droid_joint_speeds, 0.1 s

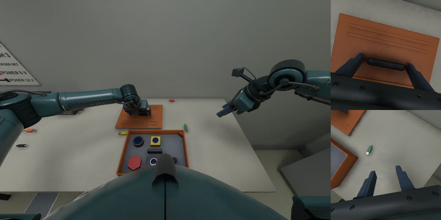R joints 98 73 -95 124 -89 66 4, 425 -239 168, 29 30 -91, 73 -68 1, 46. L joints 78 36 -96 97 -121 70 67, 535 143 30, 36 0 -93, 0 -100 0, 101. Torso joints 366. Base. Head 0 46. Camera 110 0 495, 70 0 -72, 0 -100 0

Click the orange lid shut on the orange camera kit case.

[0.00, 0.00, 0.00, 0.00, 0.00, 0.00, 0.00, 0.58, 0.00, 0.00, 0.00, 0.00, 0.00, 0.00, 0.00, 0.37, 0.000, 0.000, 0.000, 0.00, 0.00, 0.00]
